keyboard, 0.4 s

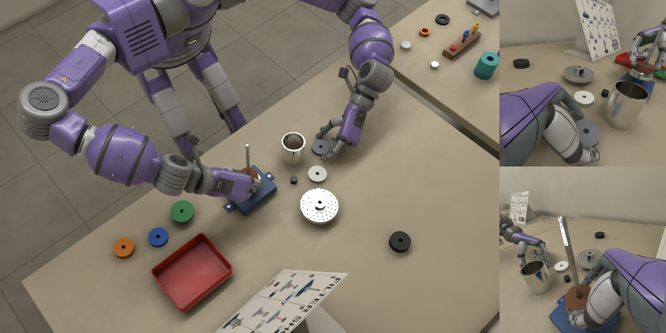R -27 1063 649, 28 77 58, 90 0 -44, 25, tips 15 18 124, 15 74 125, 6 44 71, -10 40 63. L 169 1128 783, -64 77 -5, -8 0 100, 35, tips 17 -12 125, 15 -81 125, 6 -44 67, -10 -41 59. Base. Camera 1142, -2 84 54, 100 2 0

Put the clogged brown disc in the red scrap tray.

R> r51 x15 middle 0 0 -3 ring 0 1 -3 L> d3 r20 s3 z2 thumb 0 -1 0 index 1 1 0 middle 0 0 3 ring 0 1 3
